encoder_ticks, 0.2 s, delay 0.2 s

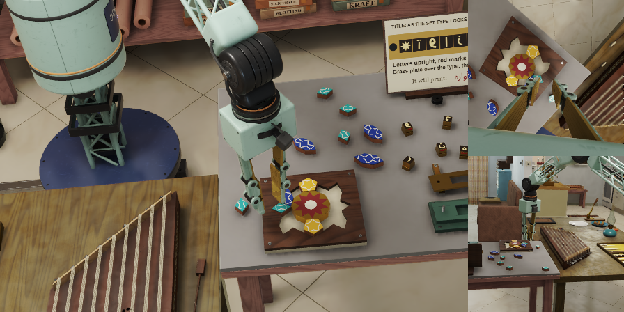R joints 58 58 64 0 57 2, 561 -853 76, 1 -2 -100, -86 -50 0, 37. Torso joints 149. Camera 601 -1916 1257, -6 71 -70, 99 -2 -11
2709,2714,2775,2047,2691,2067,37,149

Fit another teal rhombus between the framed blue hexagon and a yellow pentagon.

2730,2675,2903,2049,2613,1949,37,149
